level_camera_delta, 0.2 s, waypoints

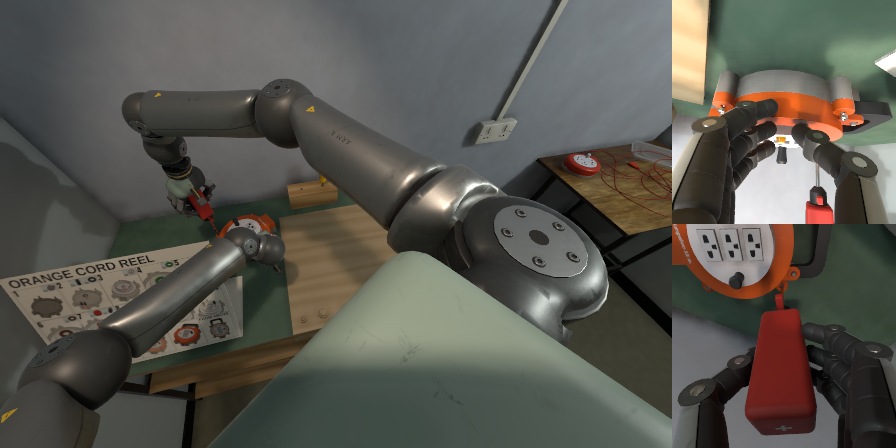R -410 531 499, -20 96 19, -68 1 -74, 36, tips 0 -28 145, 23 24 145, 0 25 146, -23 20 146. L -260 667 434, -43 73 52, -77 1 -64, 13, tips 0 16 144, 23 -15 147, 0 -15 147, -23 -15 147. Base. Head -46 52. Camera 1539, 0 79 62, 100 0 0

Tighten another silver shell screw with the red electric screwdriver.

R500507501500500500485t500532487i500479493m500481494r500487496 L500510500500500498504t500504502i500499500m500499500r500499500 B500500500
